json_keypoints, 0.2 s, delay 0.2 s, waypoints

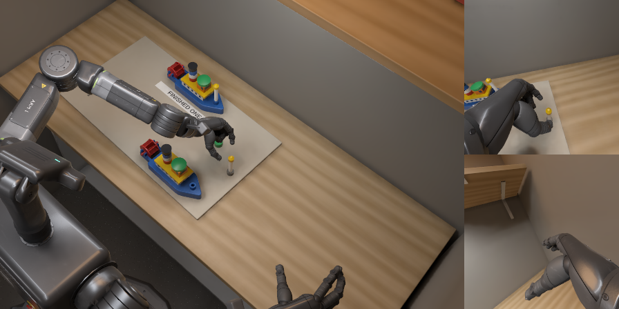R 328 -473 404, 86 38 -34, 49 -80 34, 96, tips 15 -12 123, 21 106 124, 4 106 125, -13 107 122, -28 104 102. L 555 -50 147, 6 -49 -87, -99 -12 0, 32, tips 15 -14 124, 15 -79 125, 6 -44 74, -10 -41 66, -21 -40 59. Base. Camera -60 -574 1405, 41 33 -85, 67 -74 3
{"right": {"points": [224.8, -519.5, 444.4, 299.6, -426.9, 384.5, 356.5, -520.0, 424.0], "thumb": [14.9, -12.0, 123.1], "index": [21.1, 105.6, 124.2], "middle": [3.9, 106.3, 125.3], "ring": [-12.5, 106.7, 121.6], "little": [-28.1, 104.4, 102.2]}, "left": {"points": [547.9, 9.3, 250.9, 529.2, -53.3, 147.0, 581.0, -46.8, 146.8], "thumb": [15.0, -14.3, 124.1], "index": [14.9, -79.2, 125.2], "middle": [6.2, -43.7, 74.1], "ring": [-9.7, -40.6, 65.6], "little": [-21.4, -39.5, 59.1]}, "base": [0.0, 0.0, 0.000]}

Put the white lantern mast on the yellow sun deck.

{"right": {"points": [224.6, -519.2, 444.5, 299.5, -426.8, 384.4, 356.4, -519.7, 424.3]}, "left": {"points": [561.9, -5.0, 232.5, 542.9, -67.8, 128.6, 595.1, -61.6, 128.6], "thumb": [14.9, -14.6, 124.1], "index": [14.9, -79.2, 125.1], "middle": [6.0, -43.9, 74.2], "ring": [-9.7, -40.1, 65.4], "little": [-21.2, -39.4, 58.4]}, "base": [0.0, 0.1, 0.000]}
